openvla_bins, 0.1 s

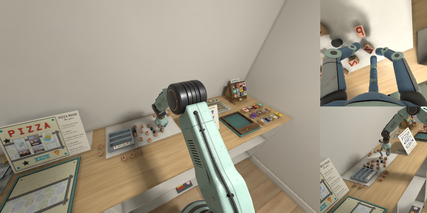R 24 167 871, 12 66 74, 88 27 -38, 31, tips 0 -43 147, 12 7 147, -12 7 147. Base. Camera 736, 0 -79 -62

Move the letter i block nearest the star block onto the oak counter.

124 121 133 128 107 103 56 128 128 128 128 128 128 128 128 128 128 128 128
